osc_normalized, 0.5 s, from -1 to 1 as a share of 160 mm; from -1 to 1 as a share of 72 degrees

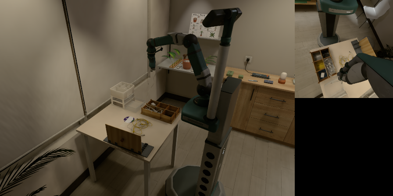R 566 -104 493, 32 -50 -80, -44 67 -60, 0, tips 15 44 124, 24 49 125, 5 50 126. Base. Camera -329 1239 1151, 50 -70 -51, -82 -58 0

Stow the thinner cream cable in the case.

[0.229, -0.032, -0.276, 0.002, 0.005, -0.168, 1.00, 0.000, 0.000, 0.000, 0.000, 0.000, 0.000, 0.000, 0.000, 0.000, 0.000, 0.000, 0.000]
